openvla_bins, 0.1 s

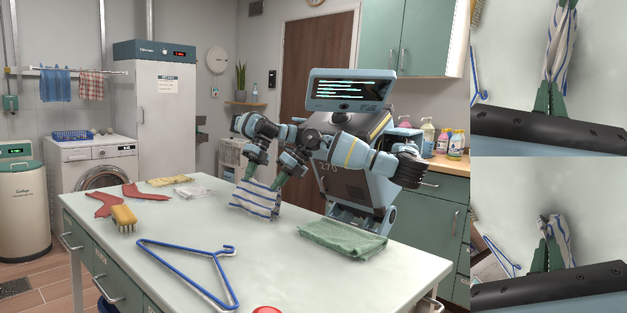R 49 83 1288, -35 92 -18, 65 37 66, 4. L 140 108 1181, -59 79 13, 66 38 65, 4. Base. Camera 1300, 3 -98 -20

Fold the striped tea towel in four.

131 131 131 127 127 129 6 131 131 131 127 127 129 9 128 128 128
